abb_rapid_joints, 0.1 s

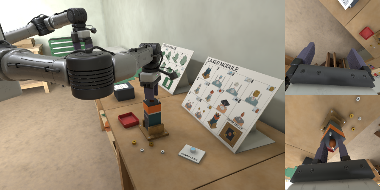R joints 83 83 -86 102 89 -87 -87, 432 -531 184, 0 0 -100, -97 -26 0, 32. L joints 102 6 -84 94 103 -96 89, 441 -80 330, 0 0 -100, 0 -100 0, 94. Torso joints 361. Base. Camera -128 -963 495, 69 60 -40, 63 -77 -6
T_ROB_R: MoveAbsJ [82.9,83.4,-85.7,101.5,88.7,-87.5,-87.0], vmax, fine, tool0;
T_ROB_R: g_MoveTo 32.1;
T_ROB_L: MoveAbsJ [102.1,5.9,-84.0,93.8,102.6,-96.3,89.3], vmax, fine, tool0;
T_ROB_L: g_MoveTo 94.0;
Set_torso [360.8];
Set_base [0.0,0.0,0.0];

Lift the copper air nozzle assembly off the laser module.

T_ROB_R: MoveAbsJ [81.9,83.3,-86.1,101.5,88.3,-86.1,-87.0], vmax, fine, tool0;
